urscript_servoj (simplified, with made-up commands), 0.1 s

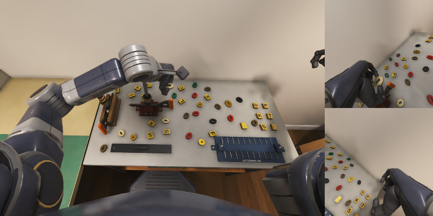R joints 79 69 -36 82 74 -103 -21, 423 -501 1078, -2 9 -100, 98 18 0, 32, tips 16 14 108, 16 79 109, 6 44 74, -10 40 66, -22 39 60. L joints 24 65 -73 112 44 -87 60, 438 -20 986, -5 -16 -99, -95 32 0, 13, tips 17 -27 107, 18 -65 108, 6 -45 63, -10 -43 56, -22 -42 51. Torso joints 570. Base. Head 1 60. Camera 100 -1 1414, 50 1 -87, 2 -100 0
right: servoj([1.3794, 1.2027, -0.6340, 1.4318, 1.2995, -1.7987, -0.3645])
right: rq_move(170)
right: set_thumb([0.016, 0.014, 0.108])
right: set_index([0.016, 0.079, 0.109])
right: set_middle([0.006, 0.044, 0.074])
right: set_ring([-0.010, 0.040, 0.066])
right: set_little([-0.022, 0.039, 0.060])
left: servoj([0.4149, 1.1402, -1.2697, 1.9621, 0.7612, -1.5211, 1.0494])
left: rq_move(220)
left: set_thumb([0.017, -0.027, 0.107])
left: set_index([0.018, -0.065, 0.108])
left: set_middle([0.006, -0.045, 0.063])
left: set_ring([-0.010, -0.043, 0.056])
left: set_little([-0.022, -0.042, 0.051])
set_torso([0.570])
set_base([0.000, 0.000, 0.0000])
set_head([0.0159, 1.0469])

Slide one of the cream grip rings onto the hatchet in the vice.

right: servoj([1.3792, 1.2045, -0.6334, 1.4311, 1.3000, -1.7995, -0.3642])
right: set_little([-0.021, 0.039, 0.059])
left: servoj([0.5003, 1.2192, -1.1625, 1.9732, 0.9132, -1.5663, 0.9624])
left: rq_move(255)
left: set_thumb([0.017, -0.035, 0.103])
left: set_index([0.019, -0.055, 0.103])
left: set_ring([-0.011, -0.042, 0.056])
set_base([0.000, 0.000, 0.0002])
